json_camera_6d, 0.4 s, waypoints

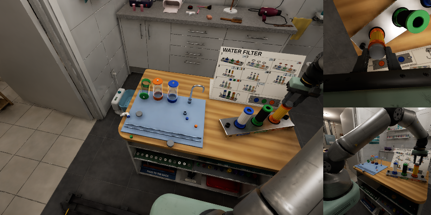R 591 -23 729, 0 64 77, -92 -30 25, 34. Base. Camera 713, 0 -64 -77
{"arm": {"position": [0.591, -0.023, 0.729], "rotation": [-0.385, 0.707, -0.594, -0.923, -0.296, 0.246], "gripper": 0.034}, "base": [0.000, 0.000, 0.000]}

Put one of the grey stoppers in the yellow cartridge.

{"arm": {"position": [0.591, -0.017, 0.735], "rotation": [-0.385, 0.707, -0.593, -0.923, -0.295, 0.247], "gripper": 0.030}, "base": [0.000, 0.000, 0.000]}
